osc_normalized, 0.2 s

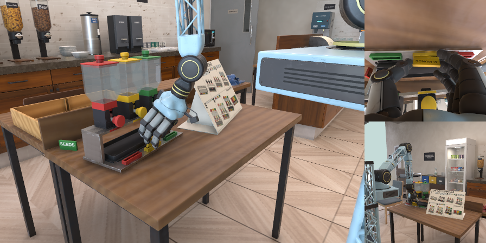R 568 250 61, 39 27 -88, -40 91 11, 65, tips 0 -42 176, 30 35 177, 0 46 178, -30 35 177. Base. Camera -181 686 409, 76 -56 -33, -59 -80 -1

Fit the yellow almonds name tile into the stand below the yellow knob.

[0.019, 0.015, -0.011, -0.077, 0.097, -0.013, 0.34, 0.000, 0.006, 0.000, 0.000, 0.000, 0.000, 0.000, 0.000, 0.000, 0.000, 0.000, 0.000, 0.000, 0.000, 0.000]
